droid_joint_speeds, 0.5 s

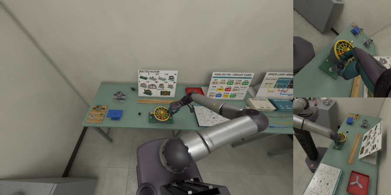R joints 81 79 60 97 143 -57 81, 404 -170 117, -1 0 -100, 8 100 0, 21, tips 15 27 124, 24 63 125, 6 64 125, -10 43 56, -22 42 51. Torso joints 843. Base. Head -10 52. Camera 16 138 902, 61 -11 -79, -17 -99 0

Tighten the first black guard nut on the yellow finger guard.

[-0.35, 0.08, 0.04, -0.30, -0.21, -0.73, -0.79, 0.62, -0.006, -0.042, 0.006, 0.002, 0.034, 0.004, 0.000, 0.026, 0.003, 0.000, -0.005, 0.008, -0.001, 0.000, 0.006, -0.001, 0.000, 0.000, 0.000, 0.00, 0.00]
